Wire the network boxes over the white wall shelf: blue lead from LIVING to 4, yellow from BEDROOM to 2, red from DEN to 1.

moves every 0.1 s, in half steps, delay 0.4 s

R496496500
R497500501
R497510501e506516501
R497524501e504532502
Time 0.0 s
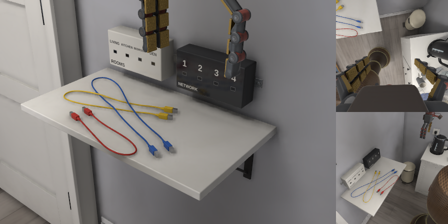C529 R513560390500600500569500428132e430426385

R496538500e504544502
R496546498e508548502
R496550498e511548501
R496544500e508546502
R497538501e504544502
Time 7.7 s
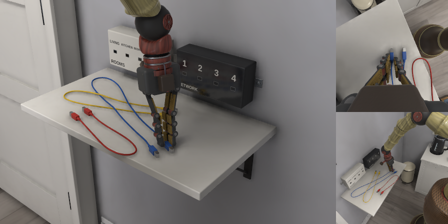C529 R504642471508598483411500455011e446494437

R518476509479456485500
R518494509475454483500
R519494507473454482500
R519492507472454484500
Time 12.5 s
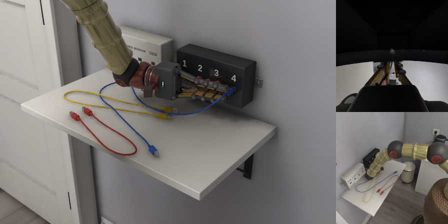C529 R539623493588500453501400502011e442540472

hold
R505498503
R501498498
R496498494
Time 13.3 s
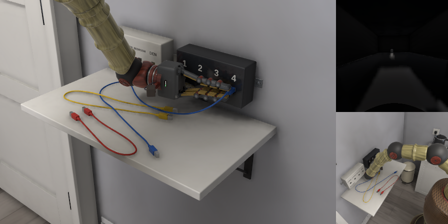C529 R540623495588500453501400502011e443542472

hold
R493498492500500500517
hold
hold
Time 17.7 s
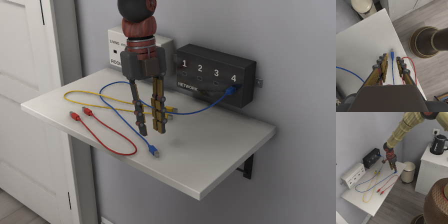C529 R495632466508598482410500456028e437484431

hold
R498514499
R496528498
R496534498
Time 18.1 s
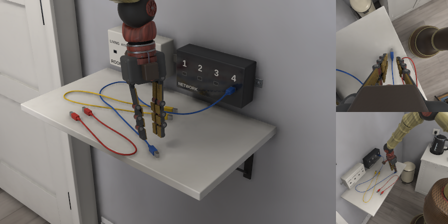C529 R495633466509598483410500456028e438486432

R500526500
R498520499
R497518496
R499510497
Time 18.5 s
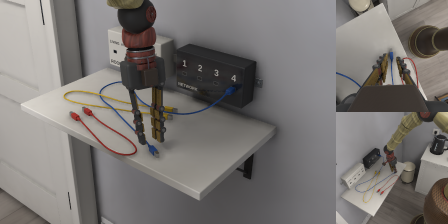C529 R495638466508598482410500456028e439488433

hold
hold
R499502497500500500472
R497500496
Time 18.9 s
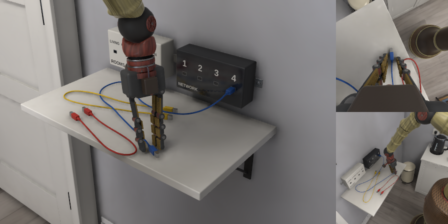C529 R495642466509598483410500455027e441491435

hold
hold
hold
R497500496499500502500
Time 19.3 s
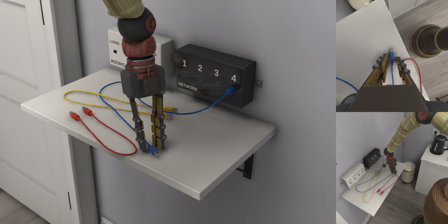C529 R495642466509598483410501455027e441491435

hold
hold
hold
hold
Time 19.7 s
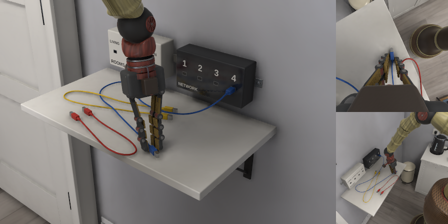C529 R495642466509598483410501456014e441491435

hold
hold
hold
R499470497
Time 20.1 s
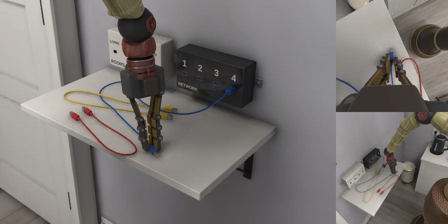C529 R495642466509598483410500456011e441491435

R498442499502498501500
R493422514508490506500
R484424528514480516500
R478446545522470522500
R473474554529464528500
R471490557532462525500
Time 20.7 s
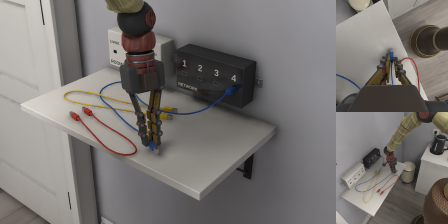C529 R494637466509598483411500455011e439487433

R471492557536462522500
R469492556538462522500
R468492555539462520500
R469494556541462516500
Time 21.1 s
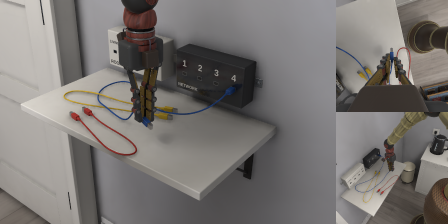C529 R490626475497600498421496438011e437481428

R469494556542464514500
R469492556545464514500
R469492556546466510500
R469494558547468508500
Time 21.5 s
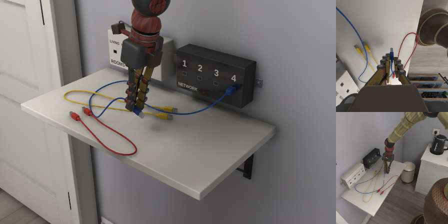C529 R484625487480596519441504419011e440483427

R469496558548470506500
R469494556551472505500
R468496555552474504500
R468496555553476502500
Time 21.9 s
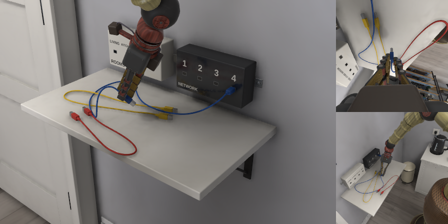C529 R478624499465585540463526411011e444489428

R467496557554476500500
R469494558555480498500
R469496558555482498500
R467496557555486498500
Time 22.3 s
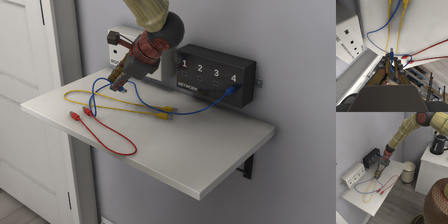C529 R471624511452567557479555419011e448498431

R464498558555488497500
R464496558558490496500
R466496559556492495500
R475498563554496496500
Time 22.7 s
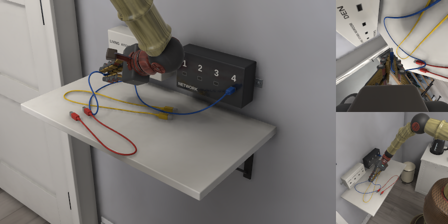C529 R465623524442543569492581442011e452511436

R487500565549500496500
R503504555533500496500
R515502541
R512498520504502500500
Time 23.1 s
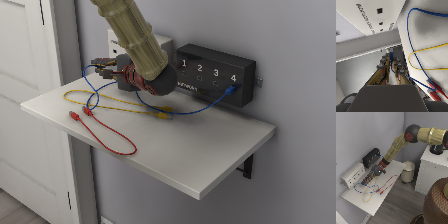C529 R458623537437517576498597477011e454526443

R504496504
hold
hold
R507496513
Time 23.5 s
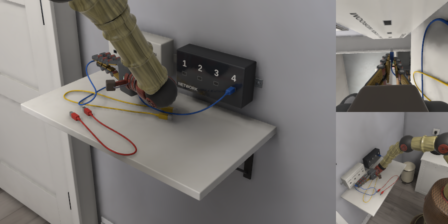C529 R458624549436500577501600501011e454541450

R514492525
R517492524
R513494513
R508494506
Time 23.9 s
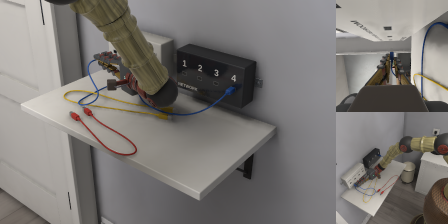C529 R459624550437500578501600501011e454541451

R506494505
R505496507
R507498508
hold
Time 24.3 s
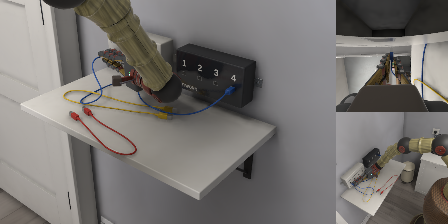C529 R462623555437500578501600501011e455544452

hold
hold
hold
R505498507
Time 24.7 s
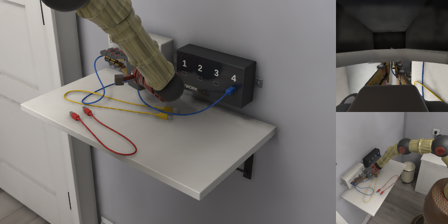C529 R463623556437499578501600502011e455545453

R510498512498502499500
R513498518
R514496521500504500500
hold
hold
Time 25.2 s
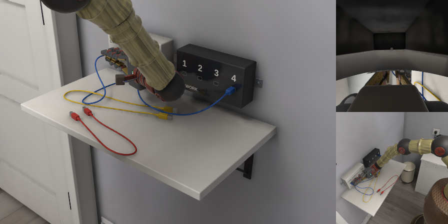C529 R463623557437499577501600502011e456546453

R506496510498506499500
R503496504
R500496500
R497496496
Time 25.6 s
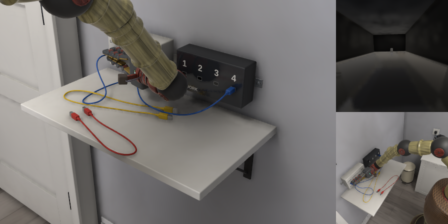C529 R464623558436499577501600502011e456549454

R497496496
hold
hold
R497496496500502500512
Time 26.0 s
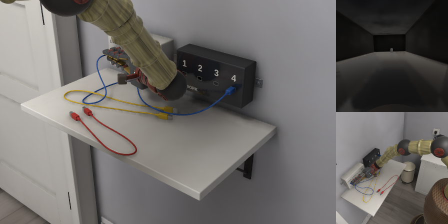C529 R464623558437499577501600502011e456548454

hold
hold
hold
hold
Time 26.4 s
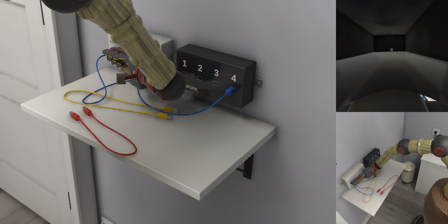C529 R464623558437500578501600502011e456546453

hold
Re514504512
R502496496
R507496486
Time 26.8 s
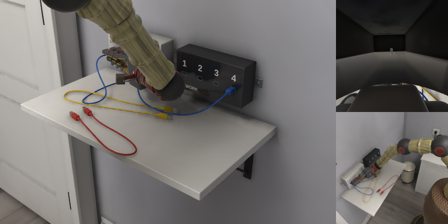C529 R464623558438500578501600501015e455546453

R517494466
R519480445498500499500
R509458428496500500500
R506452431484500496500
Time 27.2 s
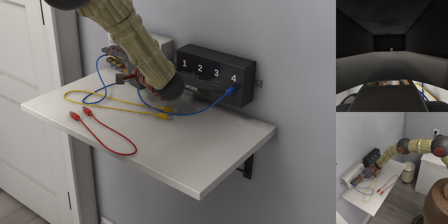C529 R464623558438500579501600501023e456545454

R516468445465500494500
R530488462452502489500
R537500467445506488500
R538502470444508487500
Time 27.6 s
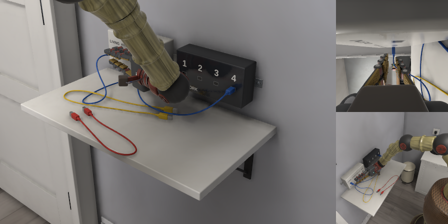C529 R467620548439501579501600500023e458538448

R537500471446512486500
R535500471447514485500
R533502470447516485500
R534502472448518483500
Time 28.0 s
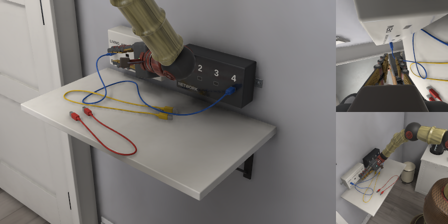C529 R472617539442528576506595470023e456520441

R534504472451520482500
R536502473452522480500
R534504472452524480500
R533504474453526478500
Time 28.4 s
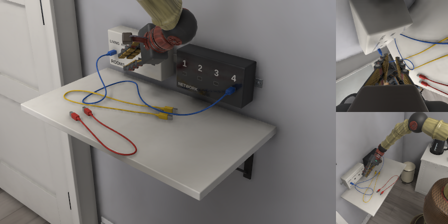C529 R479618533453560564509576436023e451505438

R533506474455526478500
R533506474457528474500
R531506473458528472500
R531506473461528471500
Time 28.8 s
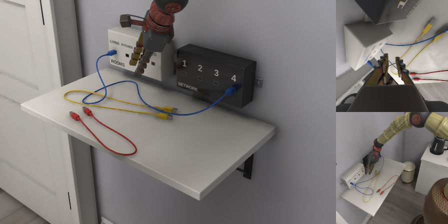C529 R487619527471584545504548413023e445496439

R533508474462528470500
R531518473465530467500
R531530473468528466500
R523542476473522473500
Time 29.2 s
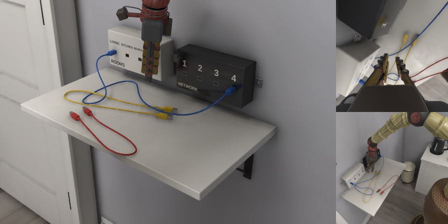C529 R494621522493598520491520402023e440493444

R512546486486512484500
R503536490495504493500
R497518492
hold
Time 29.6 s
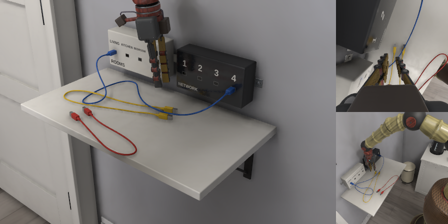C529 R501625517516599495473499404023e437497452

hold
hold
hold
R499514497500506500500
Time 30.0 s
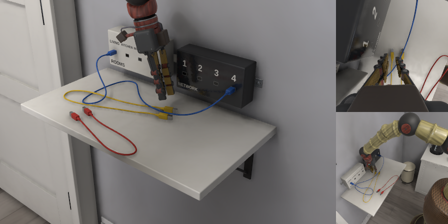C529 R503633516523597487467495406023e437502456

R498528495500510500500
R498534495
R499526497
R499520497
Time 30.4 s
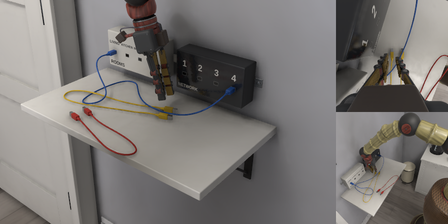C529 R502633516523596487467495406023e437502456

R498518495
R500510496
R500502496500502500500
hold
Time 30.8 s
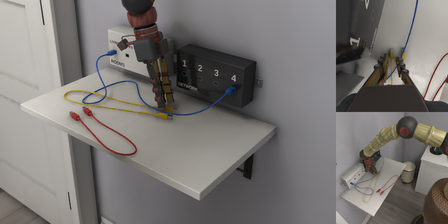C529 R502639516522596486463495407023e438507458

hold
R500502496500500500477
R498500495
hold
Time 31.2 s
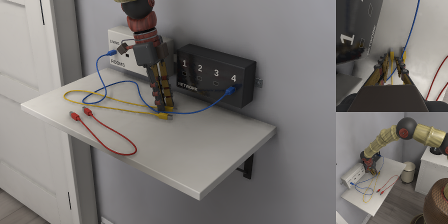C529 R502641515522596486463495407022e439508459

hold
hold
hold
hold
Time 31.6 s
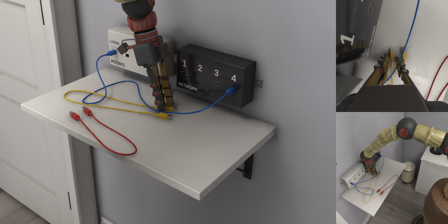C529 R502642516522597486463495407022e439508458

hold
R500498496
hold
hold
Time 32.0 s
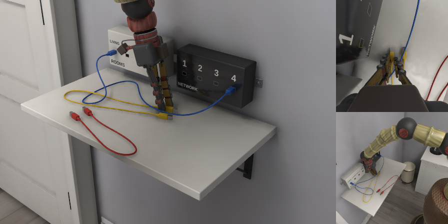C529 R502642516522597486463495407011e439508459

R501470498
R501440498498498499500
R504418497493488492500
R503424490485476486500
R503448486478466478500
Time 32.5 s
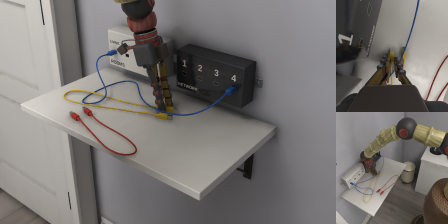C529 R502642515522597486463495407011e439508459

R505474485472462475500
R505492482466462474500
R506494483463462475500
R505494480463464475500
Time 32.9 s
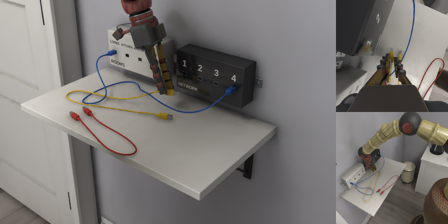C529 R503627514531594483473491404011e434500456

R504492479461464476500
R504490479458466477500
R505492480457470478500
R505494480454472479500
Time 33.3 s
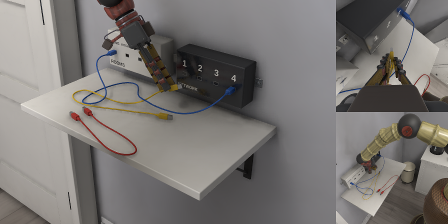C529 R504625511552581473497470405011e428501459

R506494479452474480500
R506494479452476480500
R506494479452480480500
R506494479449482481500
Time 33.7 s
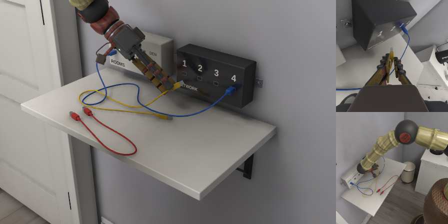C529 R505624508571562466511443419011e424505464

R505494480449484481500
R506494479446488482500
R508494479446490482500
R514496485448494483500
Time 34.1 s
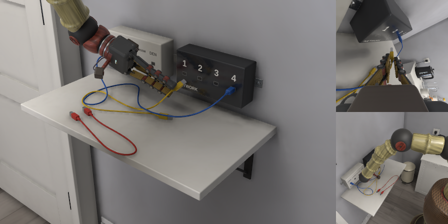C529 R506623504583538460513417446011e422514469

R521498495452496485500
R526500511466498487500
R528502521483498494500
R517500515
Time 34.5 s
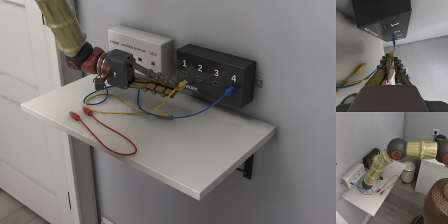C529 R508623501590512459505402483011e422525474

R505498503
hold
hold
hold
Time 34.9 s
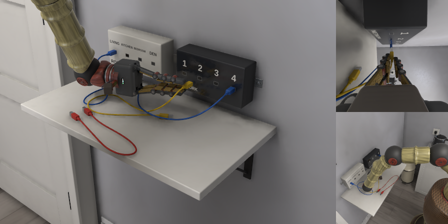C529 R513623504591497458499400504011e425537478

R501498498
R505496503
R510496512
R514496516
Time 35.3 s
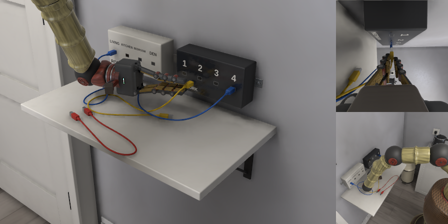C529 R513623504591497459499400504011e425538478

R513496513
R511496510
R508496506
R508496506
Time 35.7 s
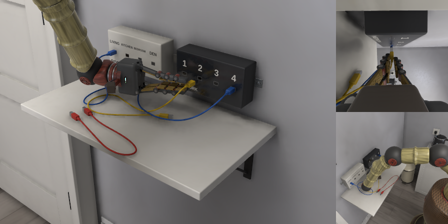C529 R515623506591497459499400504011e426539478

R508496506
R507496504
hold
hold
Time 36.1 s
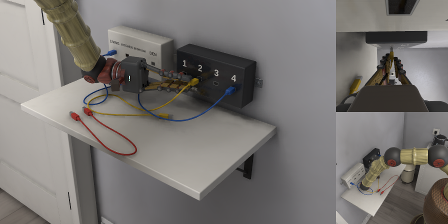C529 R517623508591497459499400504011e427541478

hold
R507498504
R512498508
R516498513502498501500
R520498514
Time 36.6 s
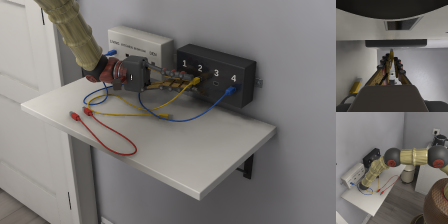C529 R518623509591497459499400504011e427542479

R517498511
R514496507
R508498502
R502498496
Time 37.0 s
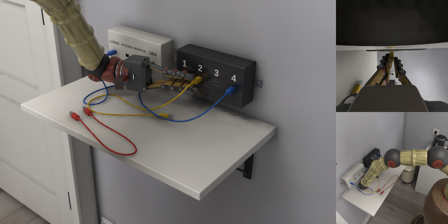C529 R519623511591497458499400503011e428544479

R496498494
R494498490
hold
hold
